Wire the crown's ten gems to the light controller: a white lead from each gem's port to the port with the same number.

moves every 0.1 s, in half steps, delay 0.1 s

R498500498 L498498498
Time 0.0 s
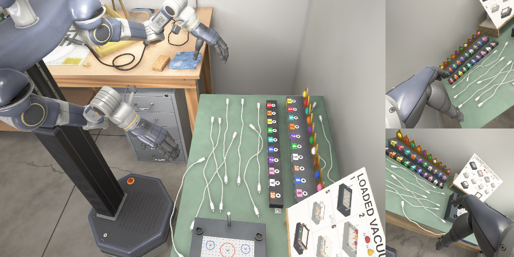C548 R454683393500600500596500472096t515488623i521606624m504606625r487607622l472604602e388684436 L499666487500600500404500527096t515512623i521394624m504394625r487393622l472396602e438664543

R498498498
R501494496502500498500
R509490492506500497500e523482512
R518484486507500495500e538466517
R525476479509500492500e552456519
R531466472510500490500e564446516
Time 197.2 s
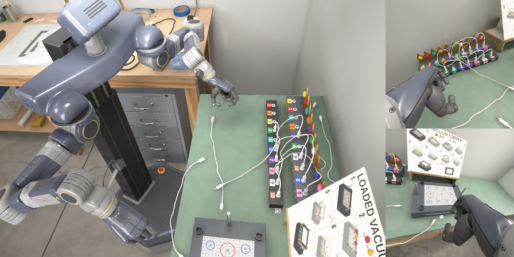C548 R447693333517597519576500435017t517525606i517569608m507544574r490540566l478539559e348679349 L511711462495593464401499510017t517475607i517431607m507456574r490460566l479461559e485678561

L493530421511552514500
L487540400506562513500
L483546391499562512500
L482546389496556511500e560526413
L482546389491550509500e550528411
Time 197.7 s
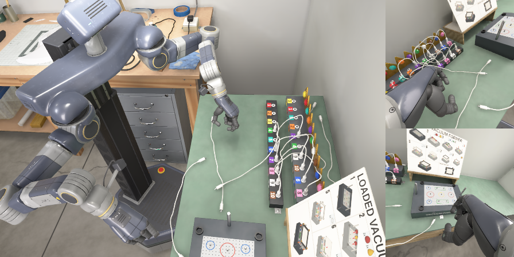C548 R447693333517597519576500435017t517525606i517569608m507544574r490540566l478539559e348679349 L507722435468592479420486559017t517475607i517431607m507456574r490460566l479461559e503681541

L481546387486548509500e538538413
L482554393481544507500e523550418
L483566400479540503500
L485576414478532500500
L487586431481520498500
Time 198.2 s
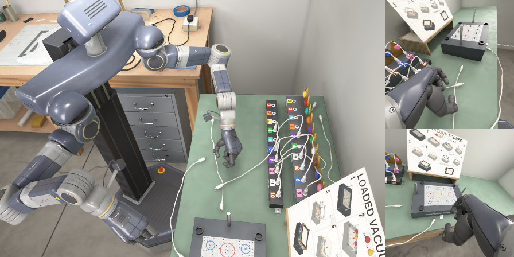C548 R447693333517597519576500435017t517525606i517569608m507544574r490540566l478539559e348679349 L502738407456587480450494586017t517475607i517431607m507456574r490460566l479461559e509694519

L488582448488508497500e484552457
L490570461e488536461
L494548474497500499500e493524472
L497524488e496512487
hold
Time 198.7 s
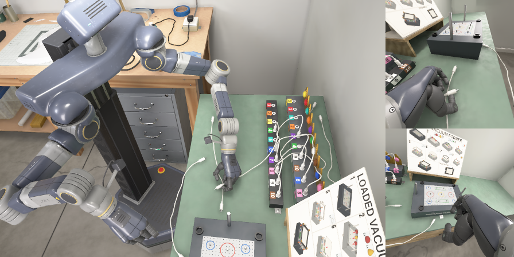C548 R447693333517597519576500435017t517525606i517569608m507544574r490540566l478539559e347679349 L500754397455587477454499589017t517475607i517431607m507456574r490460566l479461559e506703510

hold
hold
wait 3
L501498502
L502498504
hold
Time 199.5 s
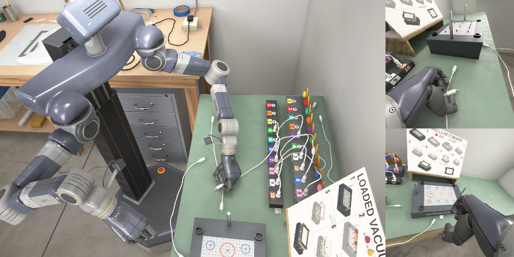C548 R447693333517597519576500435017t517525606i517569608m507544574r490540566l478539559e347679349 L500754397456587477454500589017t517475607i517431607m507456574r490460566l479461559e506703510

hold
hold
L499514503500498500500t500495500i500505500
L500526504500496500500
L500526504i500505500
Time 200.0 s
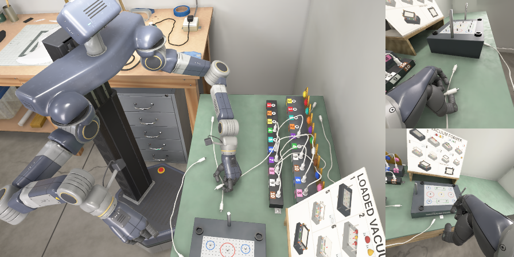C548 R447693333517597519576500435017t517525606i517569608m507544574r490540566l478539559e347679349 L500757397456587477452500588012t517472607i517434608m507456574r490460566l479461559e505705511

L500518504500498500500i501505500
Li501505500
Lt501498500i500500501
L497504504500500500500t500497500i499498501
Lt500496500
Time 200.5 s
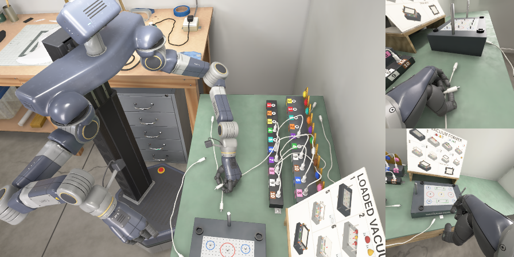C548 R447693333517597519576500435017t517525606i517569608m507544574r490540566l478539559e347679349 L500759397456587476451500587007t517469607i518438607m507456574r490460566l479461559e504706511

L497504504t500496500
hold
Lt500501499i500500501
Lt501498497i501504499m500501498r500500498l500500499
L499496503t501493495i501508497m500500497r500500497l500500497
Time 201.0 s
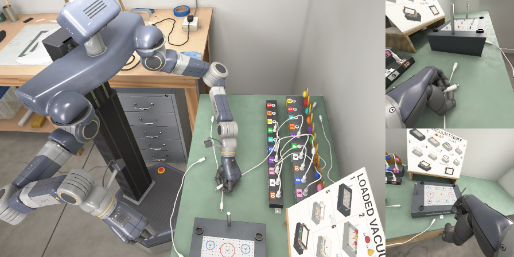C548 R447693333517597519576500435017t517525606i517569608m507544574r490540566l478539559e348679349 L500759397456587475451500587004t518466606i518438607m507456574r490460566l479461559e504706511

L497486504t501490495i501510496m500500497r500500497l501500497
L497472504i501509497m500500497r500500497
L499462503t501492497m500500497r500500497l501499498e514478502
L499454503t501491496m500500497l500500498
L499454503i502509496m500500497r500500497l500500498
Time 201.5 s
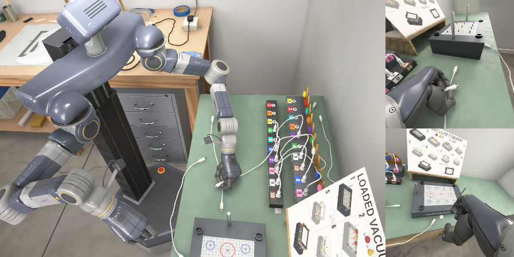C548 R447693333517597519576500435017t517525606i517569608m507544574r490540566l478539559e347679349 L500751398456587476451500587000t518463605i518441607m507456569r490460561l479460555e507702512

L498462501t501490495i502510495m500500497l500500498
L498470501m500500497r500499497l500499498
L499482503
Lm500500497r500499498l500499498
hold
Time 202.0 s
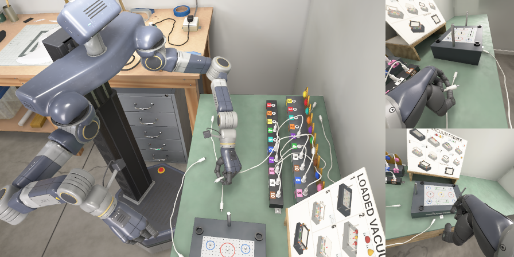C548 R447693333517597519576500435017t517525606i517569608m507544574r490540566l478539559e348679349 L500745398456587476451500587000t518463605i518441607m507456565r490459558l479460552e508700512

hold
Lm500499499r500499499l500499499
L509488509502502490500
L526472521507506472500
L540456532512508456500r499499499
L549448541516510446500e528424511
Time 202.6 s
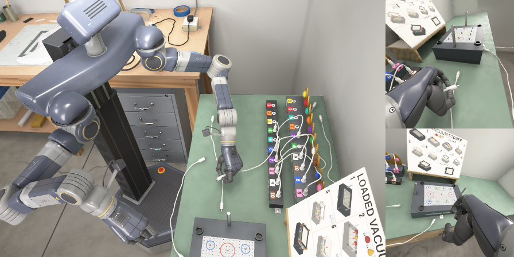C548 R447693333517597519576500435017t517525606i517569608m507544574r490540566l478539559e347679349 L504741400468593480454503589000t518463605i518441607m507455562r490458556l478458551e511693513

L553444545518512440500
L554444547519514438500
L553444545519514438500
L553446545519514438500
L561452548519512438500e502440519
